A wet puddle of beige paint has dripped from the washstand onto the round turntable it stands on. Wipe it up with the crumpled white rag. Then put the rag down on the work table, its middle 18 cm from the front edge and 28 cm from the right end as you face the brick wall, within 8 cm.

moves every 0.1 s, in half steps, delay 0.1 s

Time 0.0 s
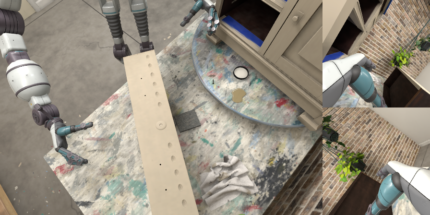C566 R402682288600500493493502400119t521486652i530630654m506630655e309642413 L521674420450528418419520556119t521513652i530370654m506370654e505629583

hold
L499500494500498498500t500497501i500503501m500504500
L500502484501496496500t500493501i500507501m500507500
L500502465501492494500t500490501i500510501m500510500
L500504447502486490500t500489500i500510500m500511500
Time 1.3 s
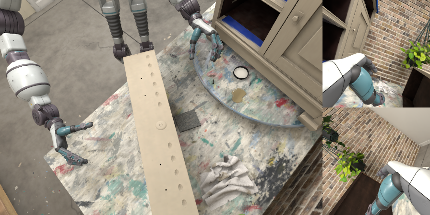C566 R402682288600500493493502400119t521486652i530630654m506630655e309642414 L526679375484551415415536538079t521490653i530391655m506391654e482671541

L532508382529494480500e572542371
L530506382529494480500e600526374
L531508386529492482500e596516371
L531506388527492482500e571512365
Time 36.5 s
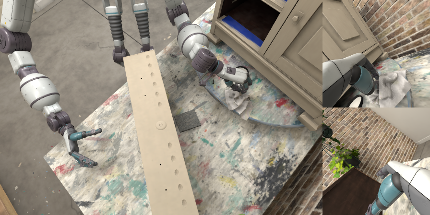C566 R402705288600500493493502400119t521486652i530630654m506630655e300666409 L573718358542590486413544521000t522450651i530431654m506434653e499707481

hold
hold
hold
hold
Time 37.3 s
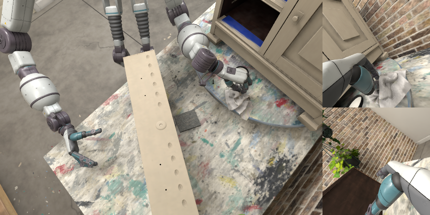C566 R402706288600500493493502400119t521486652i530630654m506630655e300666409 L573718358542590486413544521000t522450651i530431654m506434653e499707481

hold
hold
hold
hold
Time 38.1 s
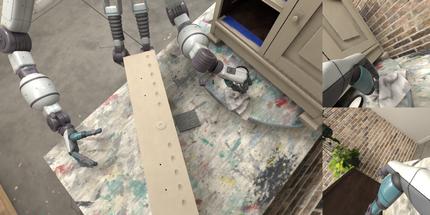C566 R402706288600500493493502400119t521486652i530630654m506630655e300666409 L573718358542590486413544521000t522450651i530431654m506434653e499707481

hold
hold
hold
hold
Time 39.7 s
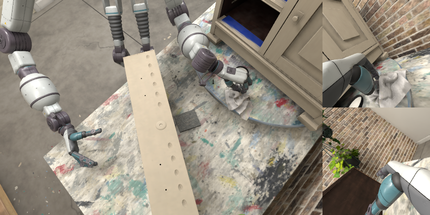C566 R402706288600500493493502400119t521486652i530630654m506630655e300666409 L573718358542590486413544521000t522450651i530431654m506434653e499707481

hold
hold
hold
hold
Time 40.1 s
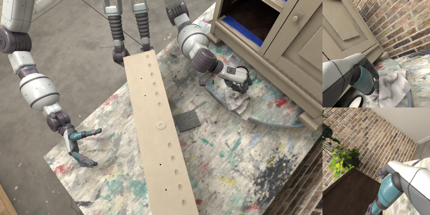C566 R402706288600500493493502400119t521486652i530630654m506630655e300666409 L573718358542590486413544521000t522450651i530431654m506434653e499707481

hold
hold
hold
hold
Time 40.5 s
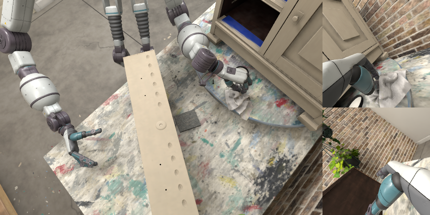C566 R402706288600500493493502400119t521486652i530630654m506630655e300666409 L573718358542590486413544521000t522450651i530431654m506434653e499707481

hold
hold
hold
hold
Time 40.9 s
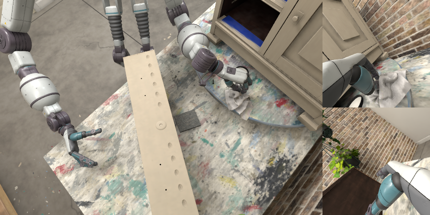C566 R402706288600500493493502400119t521486652i530630654m506630655e300666409 L573718358542590486413544521000t522450651i530431654m506434653e499707481

hold
hold
hold
L502504500
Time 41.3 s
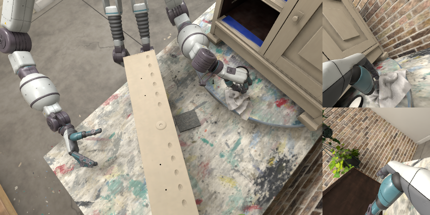C566 R402706288600500493493502400119t521486652i530630654m506630655e300666409 L573718358542590486413544521000t522450651i530431654m506434653e499707481

L506514501
L510520502
L512518503
L512510503
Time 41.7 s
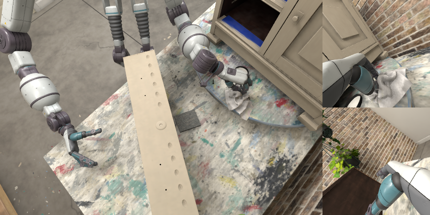C566 R402706288600500493493502400119t521486652i530630654m506630655e300666409 L574721358542590487413544521000t522450651i530431654m506434653e499707481

L512504503
L507500506
L495502511
L484504515
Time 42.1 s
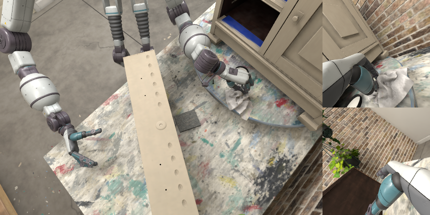C566 R402706288600500493493502400119t521486652i530630654m506630655e300666409 L575721359542590487413544521000t522450651i530431654m506434653e500707483

L477504511
L475502500
L476502488
L482504479
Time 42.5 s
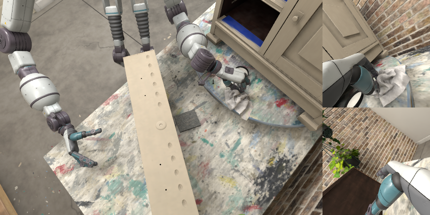C566 R402705288600500493493502400119t521486652i530630654m506630655e300666409 L571722360542590486413544521000t522450651i530431654m506434653e496707484

L491504475
L502502474
L513502478
L522504485
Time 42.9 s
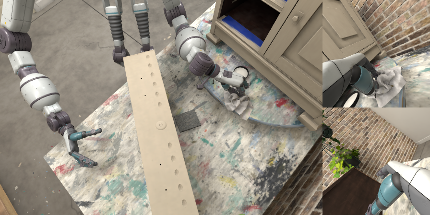C566 R402706288600500493493502400119t521486652i530630654m506630655e300666409 L571723355542590487413544521000t522450651i530431654m506434653e496708479

L526504496
L525504506
L521502515
L513502522
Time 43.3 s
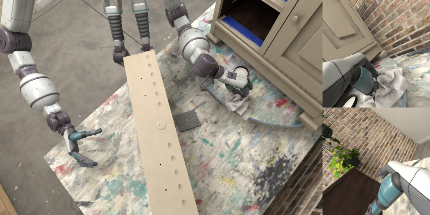C566 R402706288600500493493502400119t521486652i530630654m506630655e300666409 L575723355542590487413544521000t522450651i530431654m506434653e499707479

L502502525
L492504525
L483504521
L477502511
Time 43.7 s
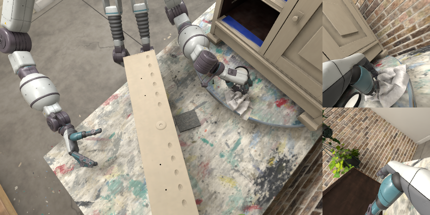C566 R402706288600500493493502400119t521486652i530630654m506630655e300666409 L574724360542590486413544521000t522450651i530431654m506434653e497707484

L476502498
L476506488
L482506479
L488504473
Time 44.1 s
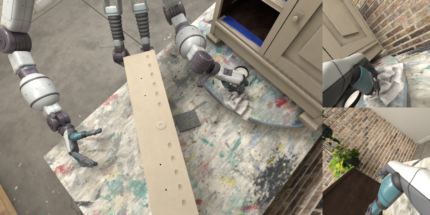C566 R402705288600500493493502400119t521486652i530630654m506630655e300666409 L570724359542590486413544521000t522450651i530431654m506434653e494708482

L494502466
L501504461
L516504459
L533504467
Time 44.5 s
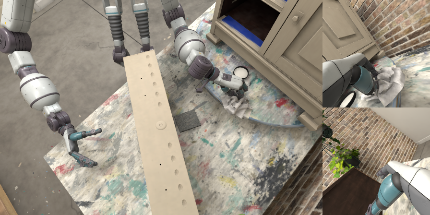C566 R402705288600500493493502400119t521486652i530630654m506630655e300666409 L570725351542590487413544521000t522449651i530431654m506434653e494708475

L547504484
L552504506t501492498
L546504529
L532504547
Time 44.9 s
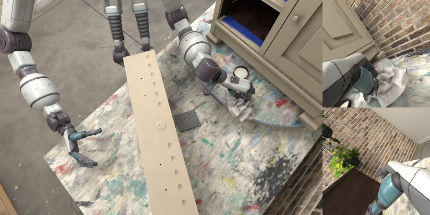C566 R402706288600500493493502400119t521486652i530630654m506630655e300666409 L579725351542590487413544521000t522449651i530431654m506434653e499707474

L510504554m500502499
L488506551i499510497
L471506543
L464506532
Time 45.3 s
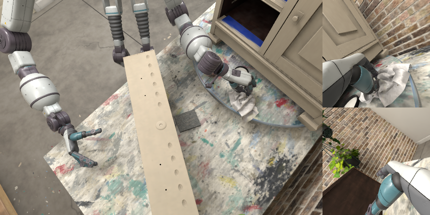C566 R402705288600500493493502400119t521486652i530630654m506630655e300666409 L579725361542590486413544521000t521449651i530431655m506434653e497707483

L459506527t501492497
L456506522
L451506509
L449506490
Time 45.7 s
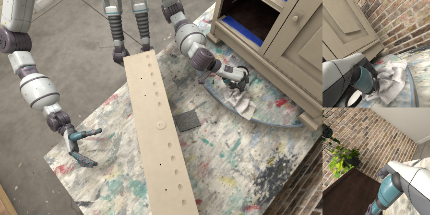C566 R402705288600500493493501400119t521486652i530630654m506630655e300666409 L570725365542590486413544521000t521448651i530430655m506434653e491708488

L456506467
L470506452
L491506442
L511506443
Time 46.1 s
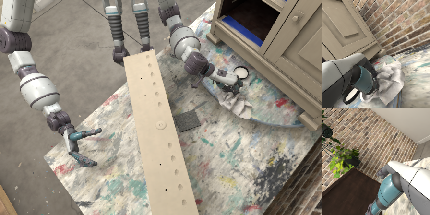C566 R402705288600500493493502400119t521486652i530630654m506630655e300666409 L564725356542590486413544521000t521448651i530431655m506434653e487709480

L530506452
L535506463
L525506479
hold
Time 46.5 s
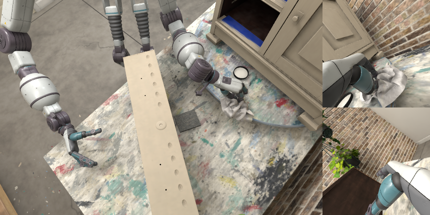C566 R402705288600500493493502400119t521486652i530630654m506630655e300666409 L570725349542590487413544521000t521448651i530431655m506434653e491709472

hold
hold
hold
hold
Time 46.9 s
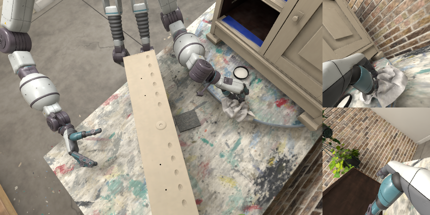C566 R402705288600500493493502400119t521486652i530630654m506630655e300666409 L570725349542590487413544521000t521448651i530431655m506434653e491709472

hold
hold
hold
hold
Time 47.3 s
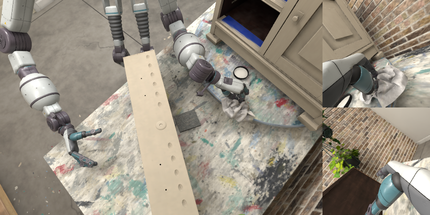C566 R402705288600500493493502400119t521486652i530630654m506630655e300666409 L570725349542590486413544521000t521448651i530431655m506434653e491709472

hold
hold
hold
hold
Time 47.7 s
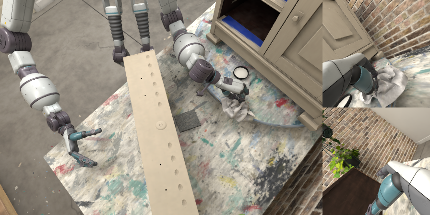C566 R402705288600500493493502400119t521486652i530630654m506630655e300666409 L570725349542590486413544521000t521448651i530431655m506434653e491709472

hold
hold
hold
hold
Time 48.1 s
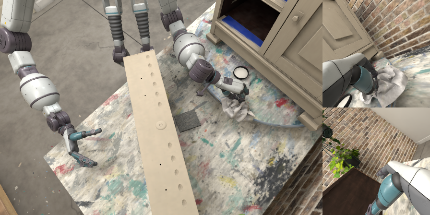C566 R402705288600500493493502400119t521486652i530630654m506630655e300666409 L570725349542590486413544521000t521448651i530431655m506434653e491709472

hold
hold
hold
hold
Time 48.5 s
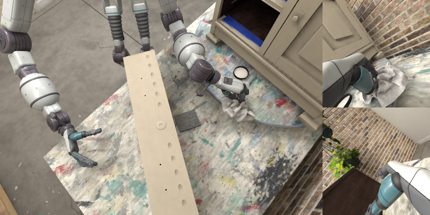C566 R402705288600500493493502400119t521486652i530630654m506630655e300666409 L570725349542590486413544521000t521448651i530431655m506434653e491709472

hold
hold
hold
hold
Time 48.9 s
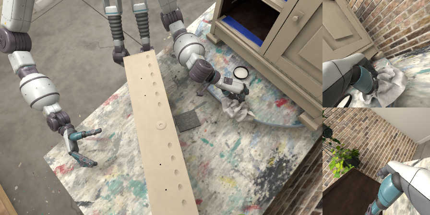C566 R402705288600500493493502400119t521486652i530630654m506630655e300666409 L570725349542590486413544521000t521448651i530431655m506434653e491709472

hold
hold
hold
hold
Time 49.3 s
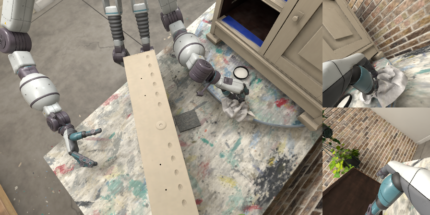C566 R402705288600500493493502400119t521486652i530630654m506630655e300666409 L570725349542590486413544521000t521448651i530431655m506434653e491709472

hold
hold
hold
hold
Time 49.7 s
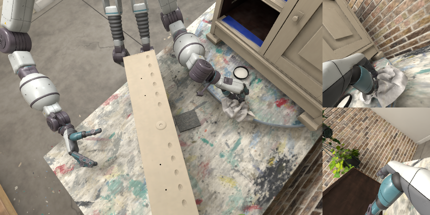C566 R402705288600500493493502400119t521486652i530630654m506630655e300666409 L570725349542590486413544521000t521448651i530431655m506434653e491709472

hold
hold
hold
hold
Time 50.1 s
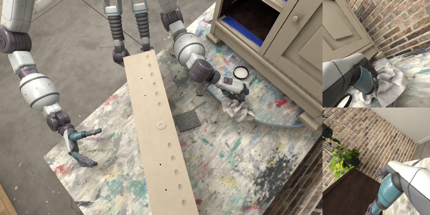C566 R402705288600500493493501400119t521486652i530630654m506630655e300666409 L570725349542590486413544521000t521448651i530431655m506434653e491709472

hold
hold
hold
L501492502e514498503
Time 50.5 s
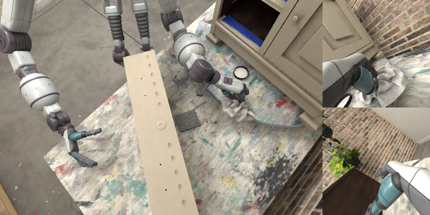C566 R402705288600500493493502400119t521486652i530630654m506630655e300666409 L570725349542590486413544521000t521448651i530431655m506434653e491709472

L505482505502500499500e533494510
L511464515507502497500e554490517
L515450524509504496500e551488520
L521450540514504495500e531492524
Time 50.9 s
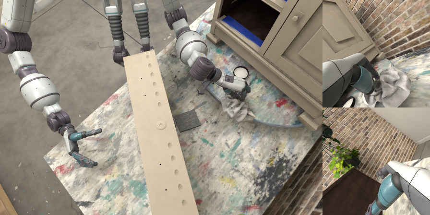C566 R402706288600500493493502400119t521486652i530630654m506630655e300666409 L572719352543590489414544524000t521449651i530431655m506434653e499707475

L529464550518506492500e517496531
L531496552521510491500
L531526551521512489500
L522548538521512489500
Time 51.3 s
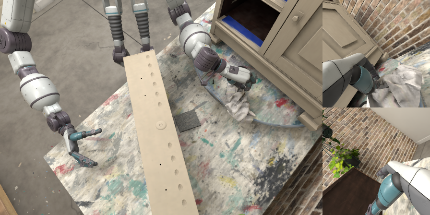C566 R402706288600500493493502400119t521486652i530630654m506630655e300666409 L578716362548588498418546535000t521449651i530431655m506434653e504706483

L515554524517512490500
L506544510512510493500
L503530507507506496500
L494516507504504499500
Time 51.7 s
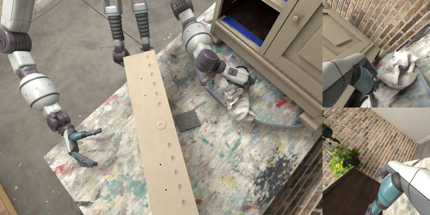C566 R402706288600500493493502400119t521486652i530630654m506630655e300666409 L580725365553585503424547545000t521449651i530431655m506434653e506704489

L489506510
L488502505
L490502500
L496502493
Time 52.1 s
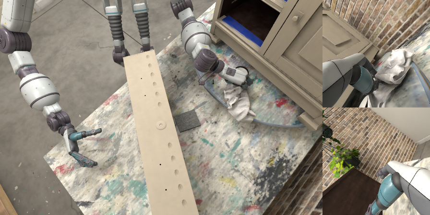C566 R402705288600500493493502400119t521486652i530630654m506630655e300666409 L578726367553585503424546546000t521449651i530431655m506434653e506704490

L498502489e507498489
L506502485
L510502484
L513502487t502494499i500509497
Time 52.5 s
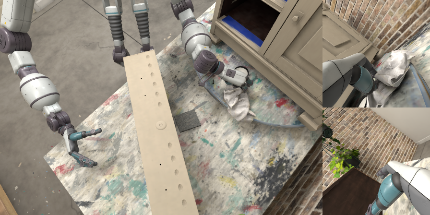C566 R402705288600500493493502400119t521486652i530630654m506630655e300666409 L579726364553585503424546546000t521449651i530431655m506434653e507704488

L512502493t501498500i500506498m500501500
L510502500t501497499i500507497
L507502506t501495498i499508497
L502502511t501494498i499509497m501502499
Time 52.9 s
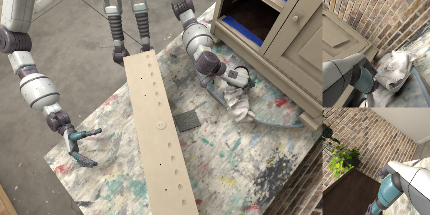C566 R402706288600500493493502400119t521486652i530630654m506630655e300666409 L581726364553585503424546546000t521449651i530431655m506434653e508704487

L497502514t501492498i499510497m501503499
L495502511i500511496
Lm500503499
Lt502491497
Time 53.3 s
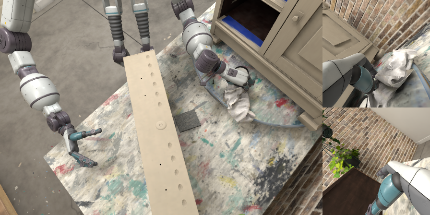C566 R402705288600500493493502400119t521486652i530630654m506630655e300666409 L580725366553585503424546546000t521448652i531431655m506434654e507704489

Li499511496
hold
hold
hold
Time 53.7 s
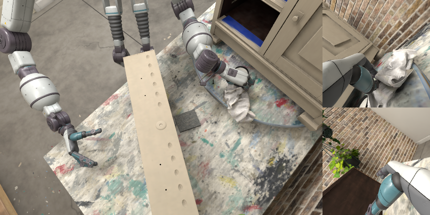C566 R402705288600500493493502400119t521486652i530630654m506630655e300666409 L580725366553585503424546546000t521448652i531431655m506434654e507704489

hold
hold
L498494500500498500500
L497484497498498501500
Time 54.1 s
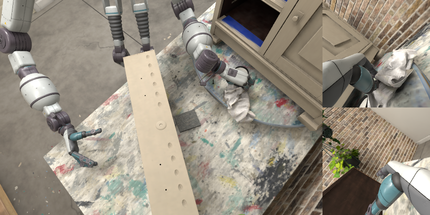C566 R402706288600500493493502400119t521486652i530630654m506630655e300666409 L580725366553585503424546546000t521448652i531431655m506434654e507704489

L494466492498498501500t501493498i499510497
L490450489495496503500t501498500i499507498m500501500
L487432487493494503500t501499500i499506498e502502474
L483420484493494504500i499506498m500501500
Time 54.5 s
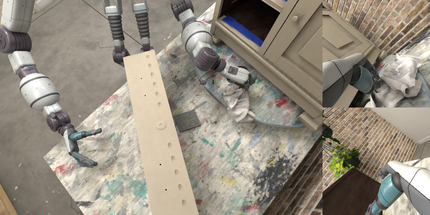C566 R402705288600500493493502400119t521486652i530630654m506630655e300666409 L578716364552586502422546542000t521450652i530432655m506434654e506705486

L482408479493494504500t501496499i500507498
L481406477492496506500t501496499i500506498
L479408466493500504500m500502499e508498442
L479412458493504504500e515494438
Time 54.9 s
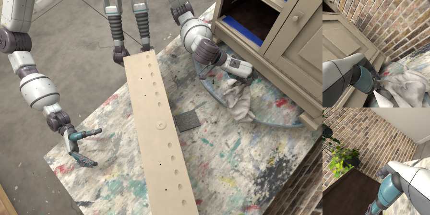C566 R402705288600499493493502400119t521486652i530630654m506630655e300666409 L574698359548587498419546538000t521450653i530432655m506435654e507705476

L476416445493508504500e516492432
L476420437493512504500e517488430
L474426428493516503500e519486428
L475428422493518503500e520482431
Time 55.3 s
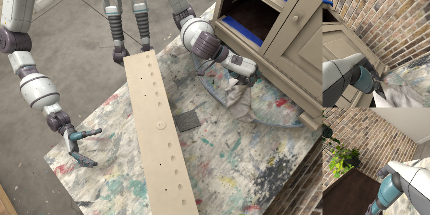C566 R402705288600500493493501400119t521486652i530630654m506630655e300666409 L569681346546588490421545542000t521450653i530432655m506435654e510703462

L475434422493520503500e520482431
L478434427493520503500t501494498i499507497e518480434
L479448440495518503500t501493498i499508497m500502499e515482446
L483454449495514503500t501492497i499509497e510482457
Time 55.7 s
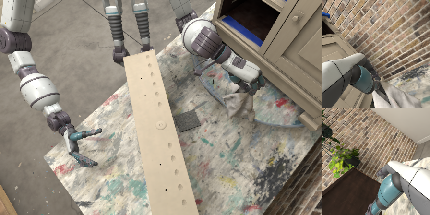C566 R402706288600500493493502400119t521486652i530630654m506630655e300666409 L564669331542589481426546550000t521450652i530432655m506435654e514699448

L490470465496510501500t501490497i500510497m500503499e507488471
L493480478496506501500t501495499i500507498m500502500e504494482
L496492491t501495499m500501500
hold
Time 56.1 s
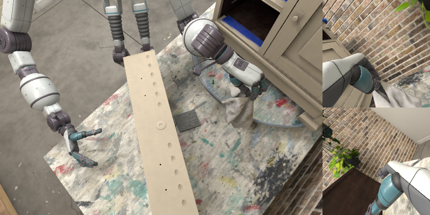C566 R402706288600500493493502400119t521486652i530630654m506630655e300666409 L562664325541589478428546552000t521450653i530433655m506436654e515697444

hold
hold
hold
hold
